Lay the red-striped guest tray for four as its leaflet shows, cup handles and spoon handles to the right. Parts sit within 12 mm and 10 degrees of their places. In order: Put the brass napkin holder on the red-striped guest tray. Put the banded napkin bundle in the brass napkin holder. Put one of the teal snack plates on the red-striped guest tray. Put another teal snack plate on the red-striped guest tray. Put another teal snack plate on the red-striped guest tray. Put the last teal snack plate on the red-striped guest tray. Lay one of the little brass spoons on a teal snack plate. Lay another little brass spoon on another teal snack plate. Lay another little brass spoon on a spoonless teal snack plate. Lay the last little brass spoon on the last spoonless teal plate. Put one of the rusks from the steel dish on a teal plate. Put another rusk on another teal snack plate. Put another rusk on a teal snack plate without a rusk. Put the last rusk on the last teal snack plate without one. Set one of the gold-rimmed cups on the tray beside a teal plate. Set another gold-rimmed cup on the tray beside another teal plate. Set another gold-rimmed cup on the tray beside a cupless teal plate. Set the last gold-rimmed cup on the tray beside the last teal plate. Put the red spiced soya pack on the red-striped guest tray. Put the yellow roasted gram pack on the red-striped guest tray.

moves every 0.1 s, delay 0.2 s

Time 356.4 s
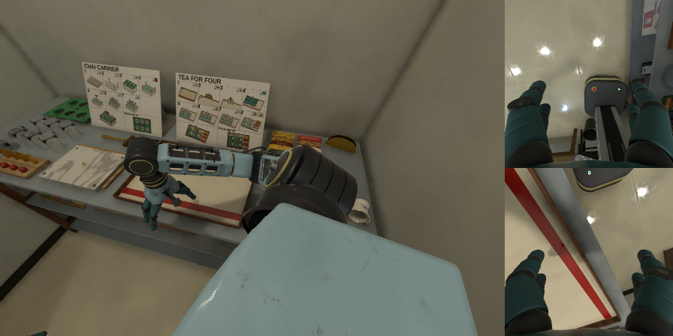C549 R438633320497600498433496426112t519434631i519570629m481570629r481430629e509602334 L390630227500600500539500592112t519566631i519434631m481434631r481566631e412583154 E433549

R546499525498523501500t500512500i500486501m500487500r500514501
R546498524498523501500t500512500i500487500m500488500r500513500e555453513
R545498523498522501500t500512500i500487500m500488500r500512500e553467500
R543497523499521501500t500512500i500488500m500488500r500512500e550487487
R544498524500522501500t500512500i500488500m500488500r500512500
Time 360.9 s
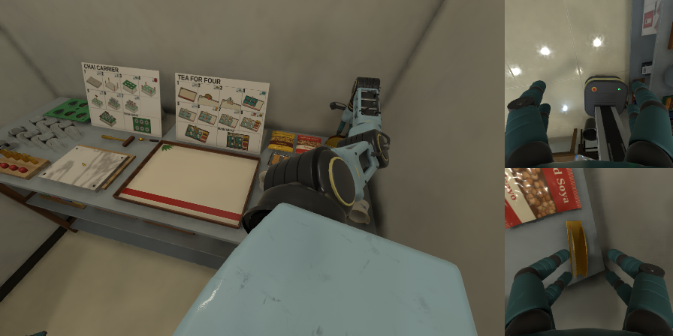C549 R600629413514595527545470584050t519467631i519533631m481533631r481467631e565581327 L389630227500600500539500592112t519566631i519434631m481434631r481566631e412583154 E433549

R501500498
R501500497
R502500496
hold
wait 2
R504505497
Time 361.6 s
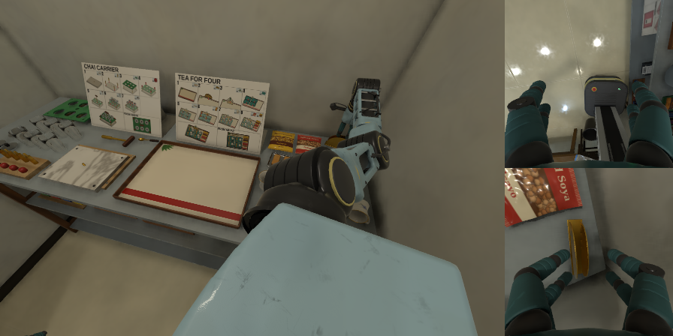C549 R600629413515595527545470584050t519467631i519533631m481533631r481467631e565582327 L389630227500600500539500592112t519566631i519434631m481434631r481566631e412583154 E433549

R508512495501500500500
R509518494
R506521496
R503523497
R501523498
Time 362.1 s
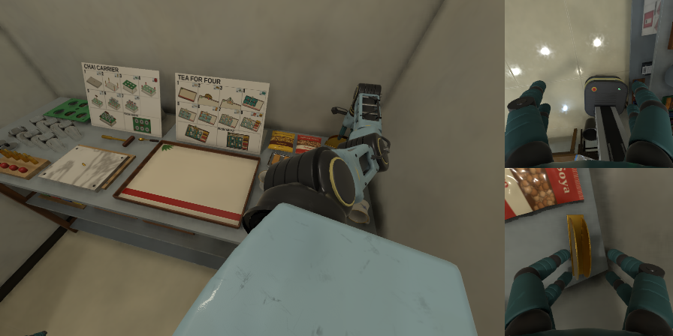C549 R602634412515595527545469584050t519467631i519533631m481533631r481467631e565583326 L389630227500600500539500592112t519566631i519434631m481434631r481566631e411583154 E433549

R500521499
R500518499
R500511499
hold
hold
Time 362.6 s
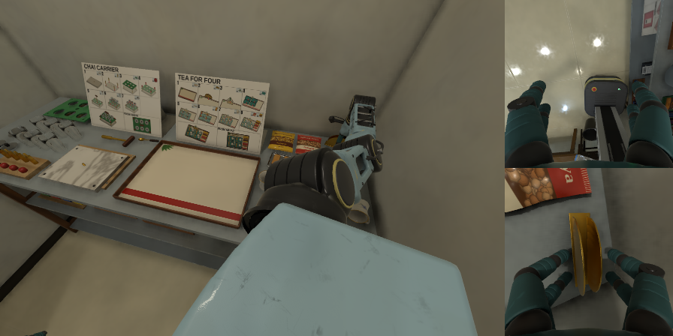C549 R603643411515595527545469584050t519467631i519533631m481533631r481467631e563585327 L389630227500600500539500592112t519566631i519434631m481434631r481566631e412583154 E433549

Rt500506500i500494500m500494500r500506500
Rt500512500i500488500m500488500r500512500
Rt500512500i500488500m500488500r500512500
Rt500511500i500488500m500488500r500512500
Rt500511500i500488500m500488500r500512500
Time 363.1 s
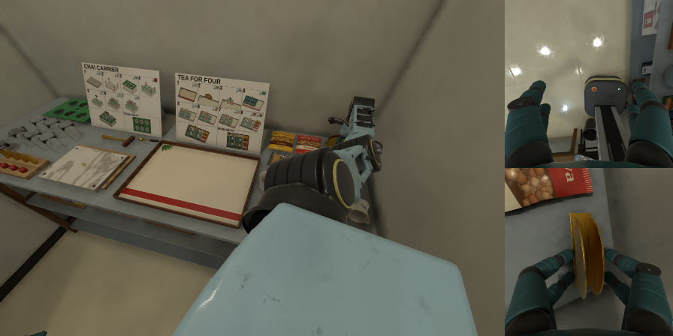C549 R603644411515595527545469584035t519475631i519526631m481526631r481474631e562585327 L389630227500600500539500592112t519566631i519434631m481434631r481566631e412583154 E433549

Rt500502500i500496499m500496499r500504499
Rt500507497i500488495m500488495r500512495
Rt500511494i500481491m500481491r500518491
Rr500519492
Rt500511496i500483493m500483493
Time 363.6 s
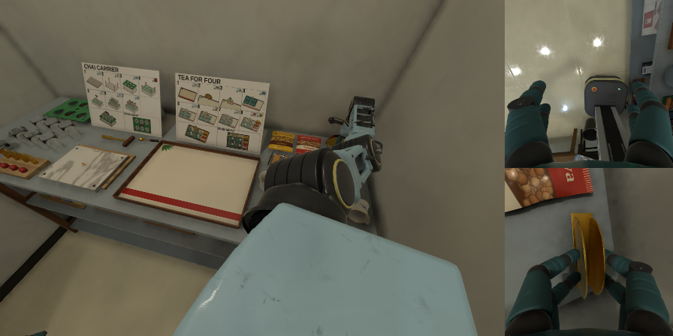C549 R603644411515595527545469584021t519481631i519519631m481518631r481481631e562585327 L389630227500600500539500592112t519566631i519434631m481434631r481566631e412583154 E433549

Rr500518493
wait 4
R500498499
hold
hold
R499487498500499500500
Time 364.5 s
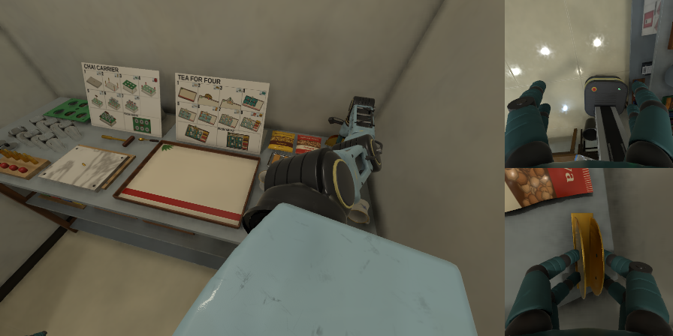C549 R603644411515595527545469584020t519482630i519518630m481517630r481481631e562585327 L389630227500600500539500592112t519566631i519434631m481434631r481566631e411583154 E433549

R495477497
R484468492
R472465486500499500500e513511475
R458468481500498500500e512516471
R448474479500497500500e507517473
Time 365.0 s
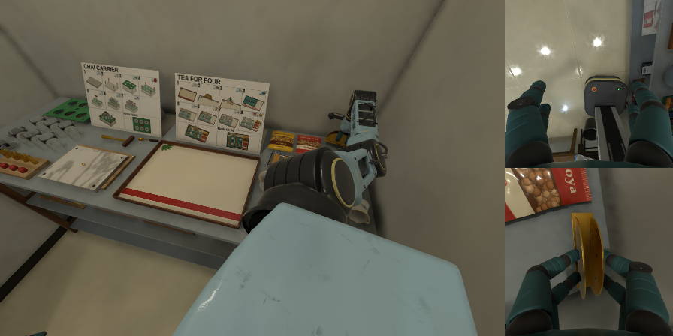C549 R599636410515595527544469584020t519482630i519518630m481517630r481481631e564586324 L389630227500600500539500592112t519566631i519434631m481434631r481566631e411583154 E433549

R441481478500497501500e502518478
R438485479499497501500
R437489481499497501500
R436491482499497501500
R435492484500497502500
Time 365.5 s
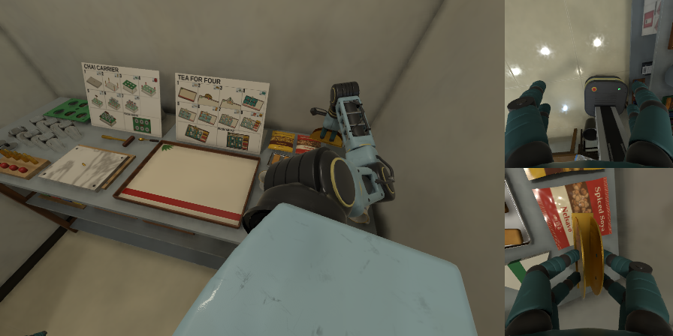C549 R575626402514595529541468586020t519482630i519517630m481517630r481481631e568594313 L389630227500600500539500592112t519566631i519434631m481434631r481566631e411583154 E433549

R435493485500497502500
R435494486499497501500
R435495487499497501500e490504511
R434496489e488502515
R434497490500497501500e486501519
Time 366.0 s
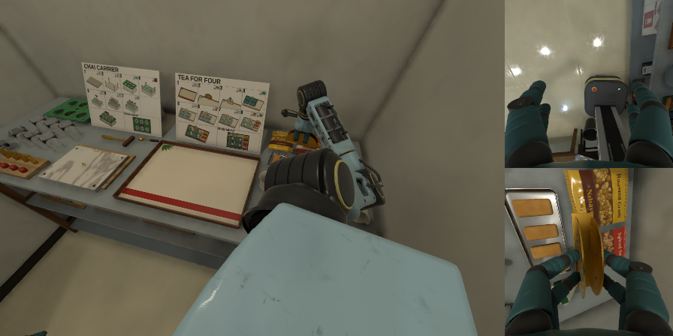C549 R547624395513595529537468587020t519482630i519517630m481517630r481481631e564599311 L389630227500600500539500592112t519566631i519434631m481434631r481566631e412583154 E433549

R433497492500497501500e482500523
R433497493500497501500e479498526
R434497494500497501500e478494529
R434498496500497501500e481485533
R433499497500497501500e479481535
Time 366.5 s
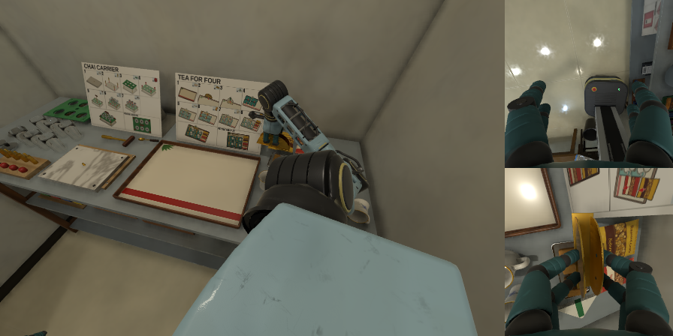C549 R517623392512595529534469589020t519482630i519517630m481517630r481481631e558599320 L390630227500600500539500592112t519566631i519434631m481434631r481566631e412583154 E433549

R433500498500497501500e473480536
R433500499500497501500e467481534
R434501501500497502500e462481532
R435502502500497502500e457484528
R436503504
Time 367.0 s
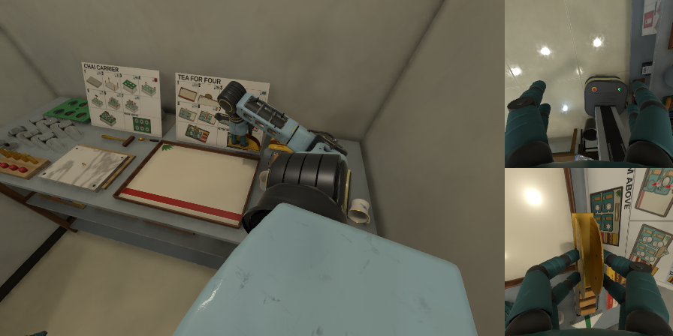C549 R487624391511595529529469590020t519482630i519517630m481517630r481481631e546592335 L390630227500600500539500592112t519566631i519434631m481434631r481566631e412583154 E433549

R436503506500497502500
R435504508
R435505509501497502500
R435508510501497501500
R437511510502496501500
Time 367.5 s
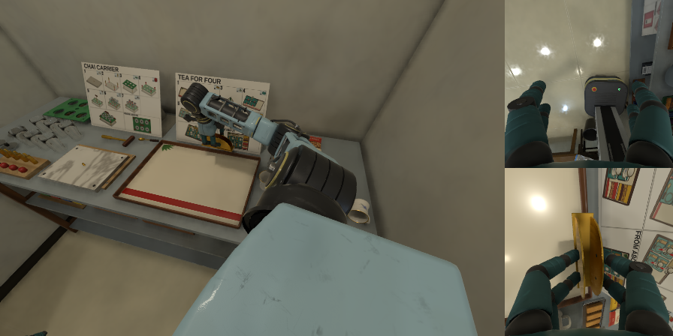C549 R459627394510595528527470592020t519482630i519517630m481517630r481481631e524589344 L390630227500600500539500592112t519566631i519434631m481434631r481566631e412583154 E433549

R441515511502496501500
R455519509
R470520506502498501500
R485514503
hold
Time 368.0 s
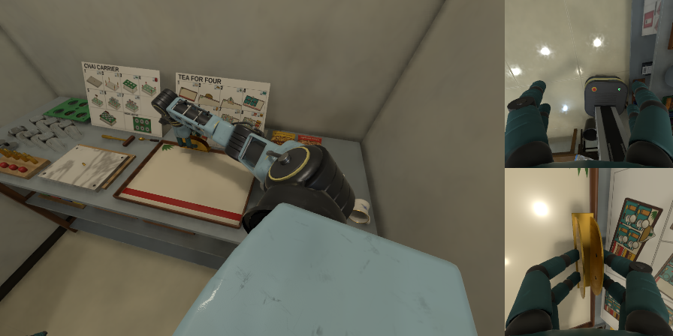C549 R434635398509595529523470593020t519482630i519517630m481517630r481481631e495587340 L390630227500600500539500592112t519566631i519434631m481434631r481566631e413582154 E433549

R499500500501499501500
hold
hold
R501504498498500501500
R501510498495500502500
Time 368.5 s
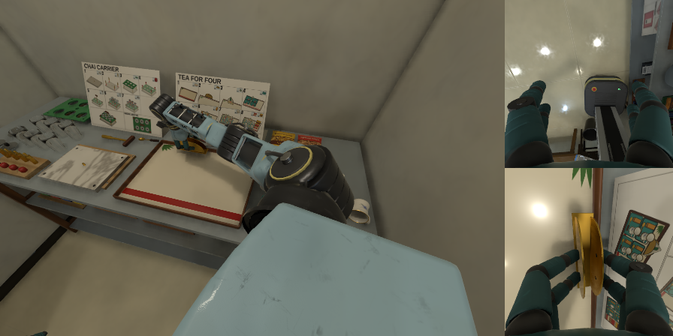C549 R431638399507595530522469593019t519482630i519517630m481517630r481481631e490586338 L390630227500600500539500592112t519566631i519434631m481434631r481566631e412582154 E433549

R501512498495500502500
R501510498497500502500
R501506498
R502503498t500508498i500488496m500488496r500514495
R501500498500500500500t500503499i500496499m500496499r500505498
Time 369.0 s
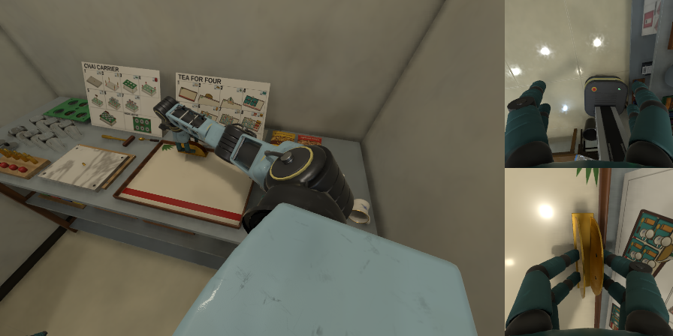C549 R431642399505597525523475594019t519482630i519517630m481517630r481481631e489586338 L390630227500600500539500592112t519566631i519434631m481434631r481566631e412582154 E433549

Rt500499500i500501500m500501500r500499500
Rt500497500i500503500m500503500r500497500
Rt500495500i500504500m500504500r500495500
Rt500490500i500509500m500510500r500491500
Rt500493500
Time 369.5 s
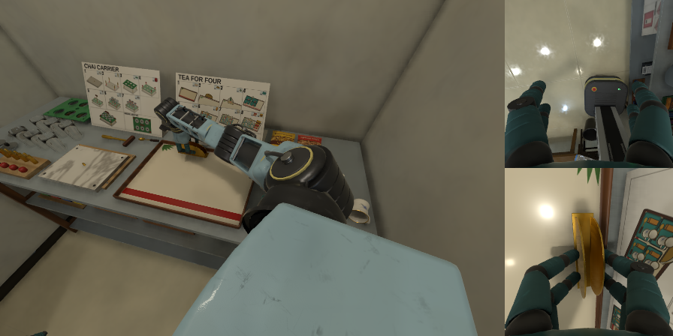C549 R431643399505597525523475594025t519479630i519520631m481520631r481479631e489586338 L390630227500600500539500592112t519566631i519434631m481434631r481566631e412583154 E433549

Rm500506500
hold
hold
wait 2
R501485499
R502471499
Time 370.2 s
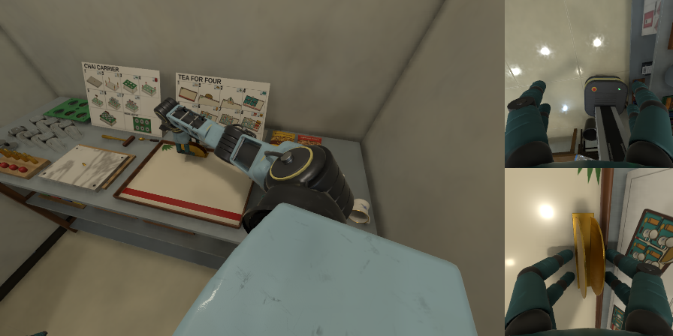C549 R431643399505597525523475594041t519472630i519529631m481529631r481471631e489586338 L390630227500600500539500592112t519566631i519434631m481434631r481566631e412583154 E433549

R507459499499498500500
R516457499499496500500t500493500i500507500m500507500r500494500
R534465498499490500500t500481500i500519500m500519500r500482500
R551477497500485500500t500477500i500523500m500523500r500477500
R564485497500481500500t500483500e575504514
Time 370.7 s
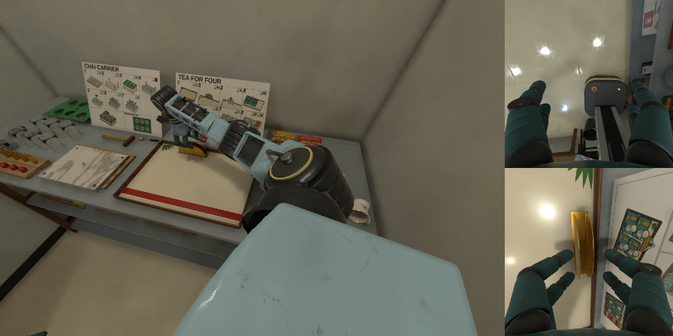C549 R433631399504597524521475595043t519470630i519530631m481530631r481470631e493585340 L390630227500600500539500592112t519566631i519434631m481434631r481566631e412582154 E433549

R568488497499480499500e579493511
R568489496499479499500e578483506
R567490495499479499500i500502500m500502500e574479499
R565489494499479499500e565487490
R564488495499479499500e553503481
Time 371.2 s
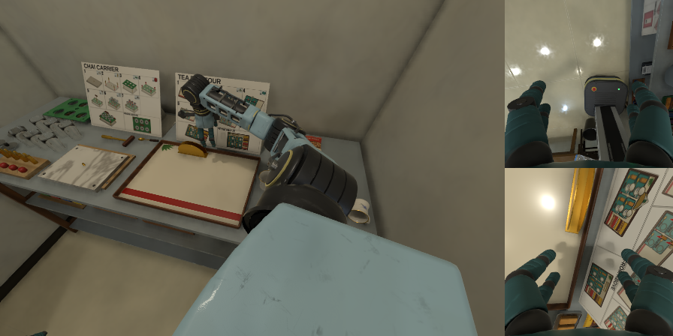C549 R458624398497597525495475597088t519448631i519552631m481552631r481448631e524585346 L390630227500600500539500592112t519566631i519434631m481434631r481566631e412582154 E433549

R566488496499479499500
R568488497499480499500
R569489497500480498500
R568489496500481498500
R567489496500481498500
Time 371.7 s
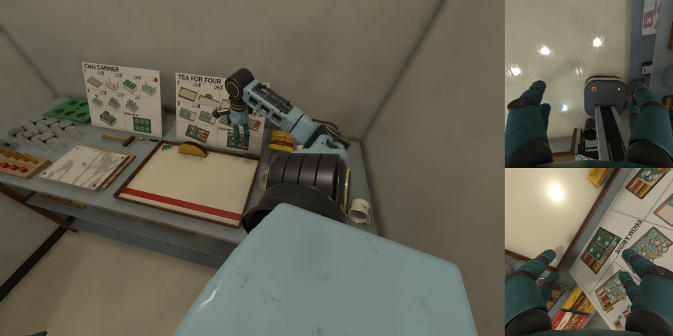C549 R486619397488597523464475590089t519447631i519553631m481553631r481447631e549588337 L390630227500600500539500592112t519566631i519434631m481434631r481566631e412583154 E433549

R563490496500481498500
R554491497500484498500e519499483
R542493497500488499500e517494488
R526495498500493499500e512493494
hold
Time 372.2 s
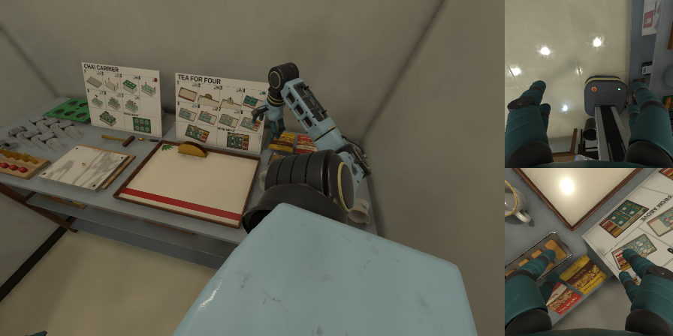C549 R514614396483597519439475575089t519447631i519553631m481553631r481447631e559592325 L390630227500600500539500592112t519566631i519434631m481434631r481566631e412583154 E433549

hold
hold
B501500499
B507504491
B518510477
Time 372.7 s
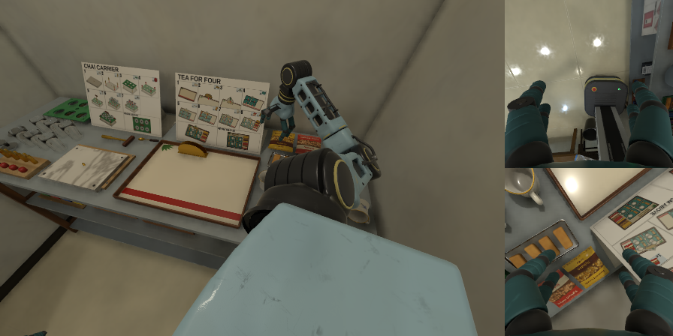C549 R520613395483597518434475571089t519447631i519553631m481553631r481447631e562591324 L390630227500600500539500592112t519566631i519434631m481434631r481566631e412582154 E433549

B531517460
R496499499 B543522447
B550525439
B553526435
B551525436
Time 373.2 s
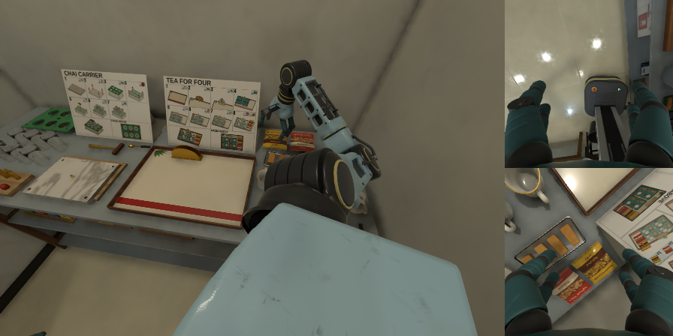C549 R519613395482597518434475571089t519447631i519553631m481553631r481447631e561591324 L389629227500600500539500592112t519566631i519434631m481434631r481566631e410583154 E433549

B546523441
B538519452
B527513466
B513507483
hold
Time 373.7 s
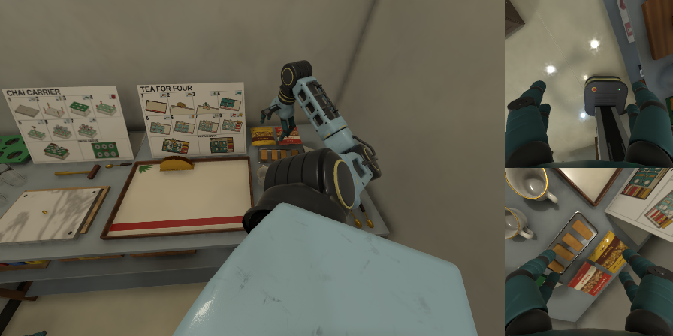C549 R521613395483597518434475571089t519447631i519553631m481553631r481447631e563591323 L390630227501600500539500592112t519566631i519434631m481434631r481566631e413582154 E433549

hold
L502499499
hold
hold
hold
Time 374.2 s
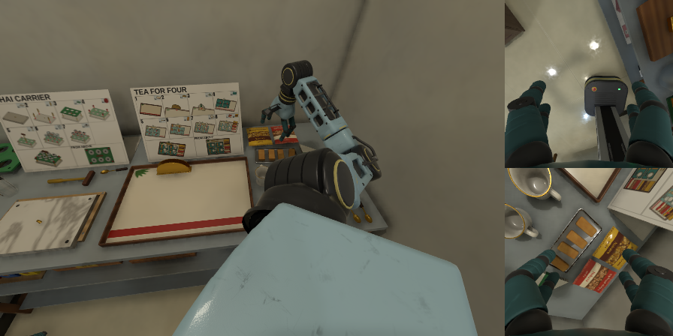C549 R520613395482597518434475571089t519447631i519553631m481553631r481447631e561591324 L389629227500600500539500592112t519566631i519434631m481434631r481566631e411583154 E433549

hold
hold
hold
hold
R508504498499496499500
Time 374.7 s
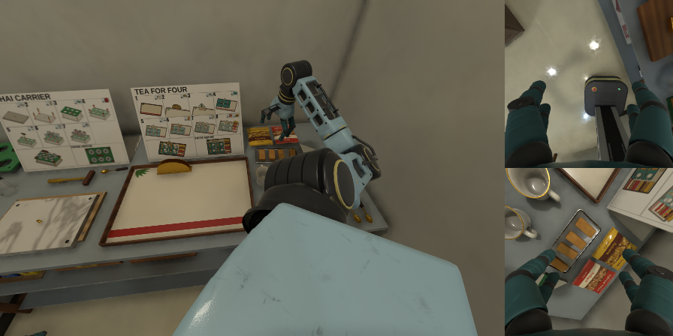C549 R520613395483597518434475571089t519447631i519553631m481553631r481447631e562591324 L390630227500600500539500592112t519566631i519434631m481434631r481566631e412583154 E433549

R517509498499491498500
R527515498498485497500
R533518498497482496500
R536520497497480496500
R538520497497479495500
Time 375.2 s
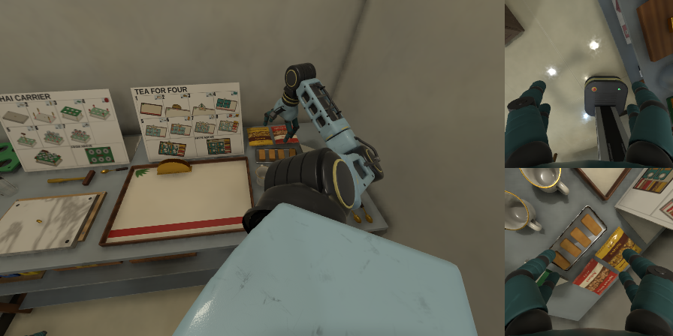C549 R525616395483597515427478565089t519447631i519553631m481553631r481447631e564591322 L390630227500600500539500592112t519566631i519434631m481434631r481566631e412582154 E433549

R539520497497479495500
R539520497498479494500
R539520496498479494500
R539519496499479494500
R540519496499479494500
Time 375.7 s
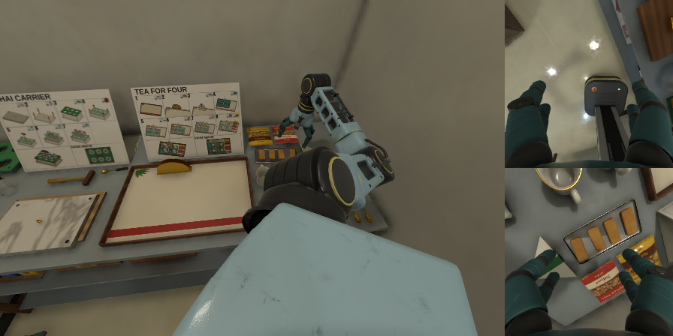C549 R542626394487599505409486539089t519447631i519553631m481553631r481447631e567588319 L390630227500600500539500592112t519566631i519434631m481434631r481566631e412583154 E433549

R540519497500479494500
R538520497500479494500
R534521497500480494500e501502497
R526521497500483494500e499505498
R516519498501487495500
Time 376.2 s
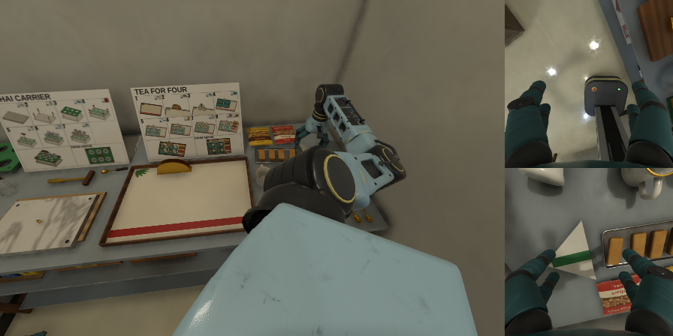C549 R559635393494600500400494508089t519447631i519553631m481553631r481447631e570586317 L389630227500600500539500592112t519566631i519434631m481434631r481566631e412583154 E433549

R508512499501492497500
R503505499
hold
hold
hold
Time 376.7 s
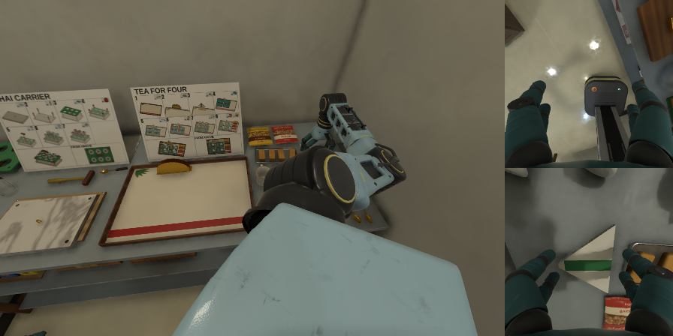C549 R567642393500600500401500489089t519447631i519553631m481553631r481447631e570587316 L389629227500600500539500592112t519566631i519434631m481434631r481566631e412582154 E433549

R500503505
R499508510
R499513511
R500516509
R500516504
R500515501
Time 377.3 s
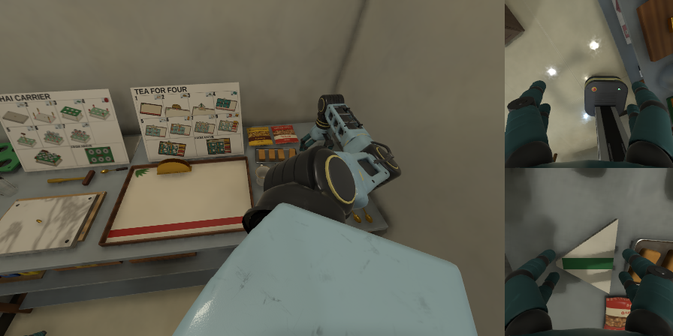C549 R567645396500600500401500489089t519447631i519553631m481553631r481447631e568587320 L389629227500600500539500592112t519566631i519434631m481434631r481566631e412582154 E433549

R500510499
hold
hold
Rt500507500i500494500m500494500r500507500
Rt500513500i500488500m500488500r500513500
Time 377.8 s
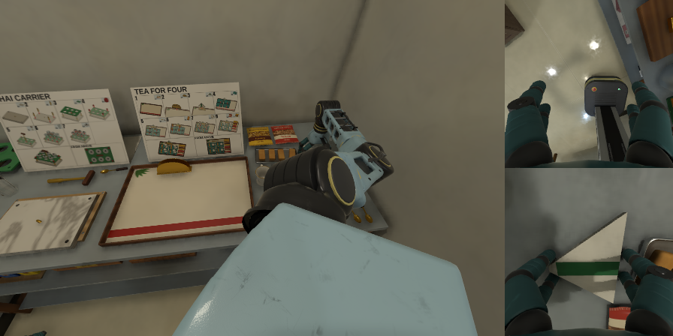C549 R566650397500600500401500489089t519447631i519553631m481553631r481447631e566588321 L389629227500600500539500592112t519566631i519434631m481434631r481566631e412582154 E433549

Rt500513500i500487500m500488500r500513500
Rt500513500i500487500m500487500r500513500
Rt500503501i500495501m500495501r500504501
Rt500507500i500487500m500487500r500513500
Rt500512499i500479499m500479499r500520499
Rt500514499i500477499m500477499r500522498
Ri500479499
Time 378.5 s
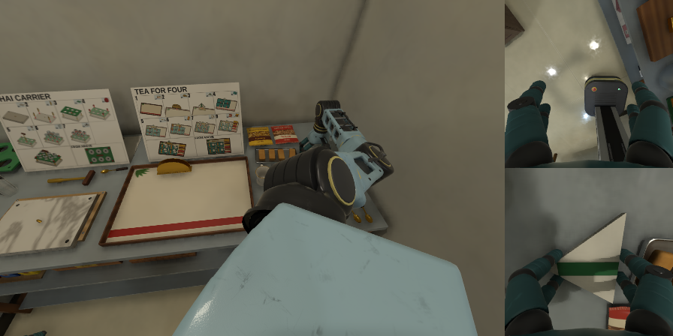C549 R566650398500600500401500489073t519457631i519546631m481546631r481456631e566588321 L389629227500600500539500592112t519566631i519434631m481434631r481566631e412582155 E433549

hold
hold
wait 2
R500491499500501499500
R497479498500503499500
R487467497500507500500
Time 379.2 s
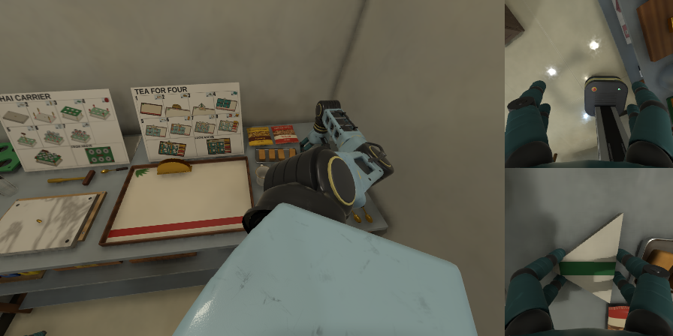C549 R566650398500600500401500489064t520461631i519542631m481541631r481461631e566588321 L390630227500600500539500592112t519566631i519434631m481434631r481566631e412582155 E433549

R476461494500512500500
R461464492500516500500
R450469490500518500500
R441477490500518501500i501484498m501485498r501516498
R438482489499518501500
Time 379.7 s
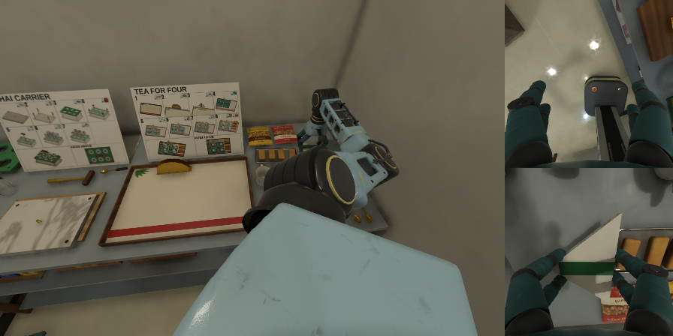C549 R559638396501600501400501502062t520462631i519540632m481539632r481461631e568587320 L389629227500600500539500592112t519566631i519434631m481434631r481566631e411582154 E433549

R436486488499519501500
R436488488499519501500e488499515
R435490488500519501500e489493518
R435492488500519501500e487490520
R435493488500519501500e486486523
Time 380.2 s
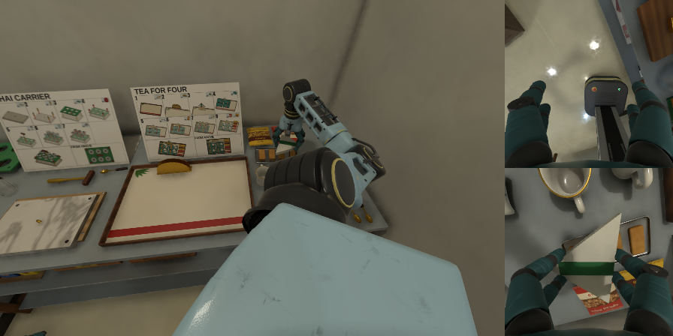C549 R532630391501600501405501530061t520462631i519540631m481539632r481461631e563590323 L390629227500600500539500592112t519566631i519434631m481434631r481566631e412582154 E433549

R435494487499518501500e482485526
R435495487499518502500t498509499i501484498m501485498r501516498e478485527
R434495488500519502500i501484498m501485498r501516498
R434495488500519502500i501484498m501485498r501516498
R436496488500518501500i501485498m501485498r501516498
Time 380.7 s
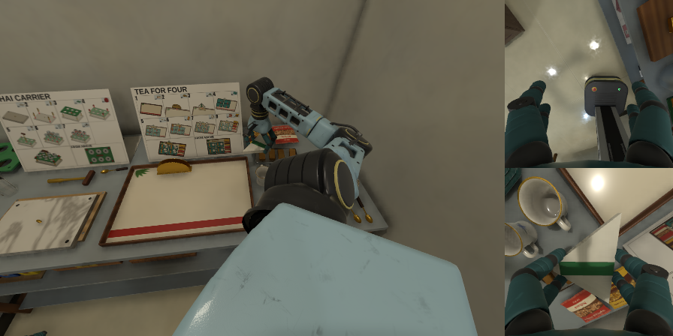C549 R503628386502600500417501556061t520462631i519540631m481539631r481461631e556584334 L390630227500600500539500592112t519566631i519434631m481434631r481566631e412582154 E433549

R445497489500516501500i502485498m502485498r502516498
R454497491500513502500i502485498m502485498r502516498
R461497492500512502500i502485498m502485498r502516498e475476516
R463497493500512502500i502485498m502485498r502516498e472498510
R458497493500514502500i502485498m502485498r502516498
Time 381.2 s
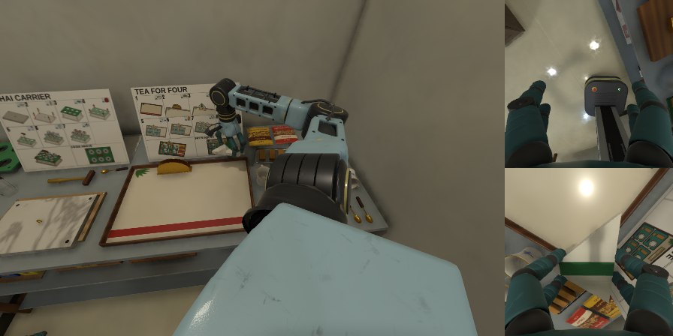C549 R476627382502600500434502575061t520462631i519539631m481539631r481461631e543572346 L390630227500600500539500592112t519566631i519434631m481434631r481566631e412582154 E433549

R450498492501515502500i502485498m502485498r502516498
R442499490501516501500i502485498m502485498r502516498
R437499488501517501500i502485498m502485498r502516498
R434499487501518501500i502485498m502485498r502516498
R434499487501518501500i502485498m502485498r502516498
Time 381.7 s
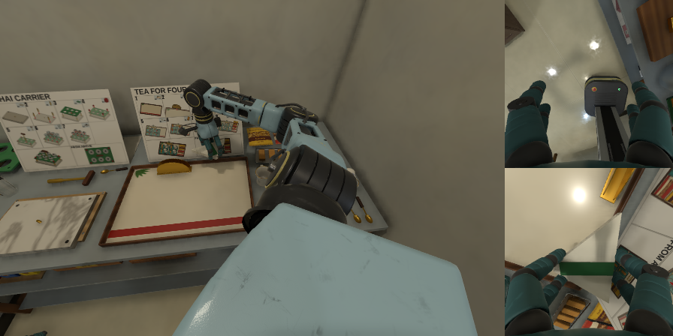C549 R456627379501600499452501588061t520462631i519540631m481539631r481461631e526580348 L390630227500600500539500592112t519566631i519434631m481434631r481566631e412582154 E433549

R436500487501518500500i502485499m502485499r502516499
R440501488501517500500i502485499m502485499r502516499
R450504489502515501500i502485499m502485499r502516499
R462505492502511501500i502484498m502485498r502516498
R478504495502507501500i502484498m502484498r502516498
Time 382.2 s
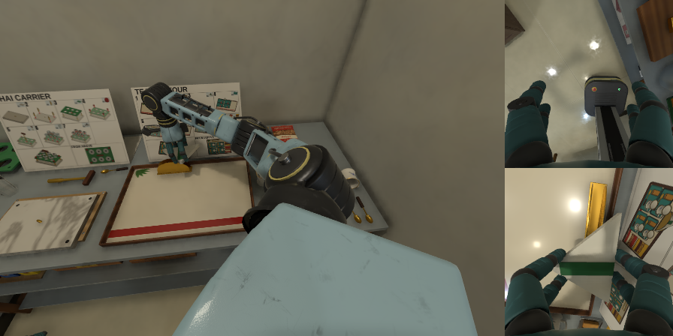C549 R428627374501600498478502597062t520462631i519540631m481539631r481461631e496585342 L390630227500600500539500592112t519566631i519434631m481434631r481566631e412582154 E433549

Ri502484498m502484498r502516498
R499501499i502484498m502485498r502516498
Ri503484499m503485498r503516498
Ri503484499m503485498r503516498
Ri503484499m503485498r503516498
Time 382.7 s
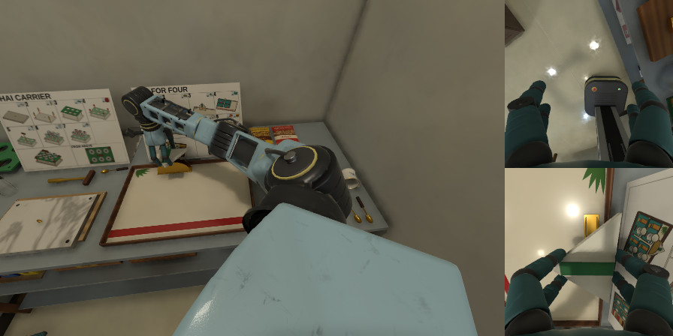C549 R418629372501600500488500599061t520462631i519540631m481539631r481462631e486583338 L390630227500600500539500592112t519566631i519434631m481434631r481566631e412582154 E433549

Ri503484498m503485498r503516498
Ri503484498m503485498r503516498
R502500500i503484498m503485498r503516498
Ri503484498m503485498r503516498
Ri503484498m503485498r503516498
Ri503484498m503485498r503516498
Ri503484499m503485499r503516498
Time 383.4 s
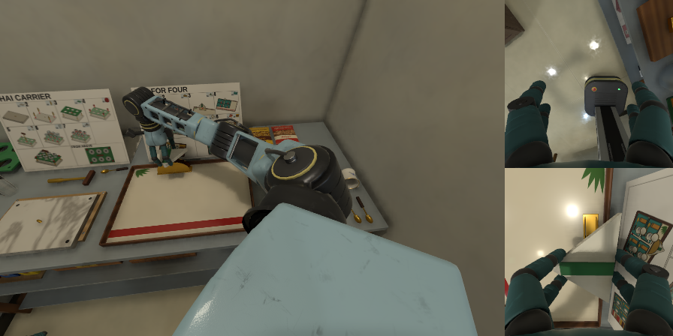C549 R418629372500600500488500599061t520462631i519540631m481539631r481462631e486583338 L390630227500600500539500592112t519566631i519434631m481434631r481566631e412582154 E433549

Ri503484499m503485499r503516498
R501503498i503484498m503485498r503516498
R501508498499500500500i503484498m503485498r503516498
R501512498i503484498m503485498r503516498
R501512499i503484498m503485498r503516498
R501508499i503484498m503485498r503516498
R501504499i503484498m503485498r503516498
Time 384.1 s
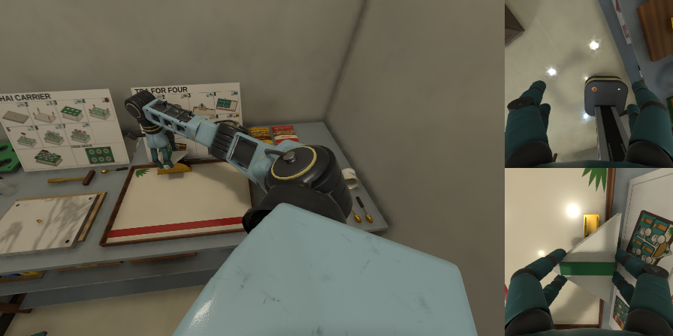C549 R418632372500600499488501599061t520462631i519540631m481539631r481462631e486584337 L390630227500600500539500592112t519566631i519434631m481434631r481566631e412582154 E433549

Rt499505500i502492500m502492500r502508500
Rt500501500i500501500m500500501r500500501
Rt500498500i500502500m500502500r500498500
Rt500496500i500504500m500504500r500496500
Rt499488500i500509500m500510499r500490499
Rt499488500i500510500m500511499r500489499
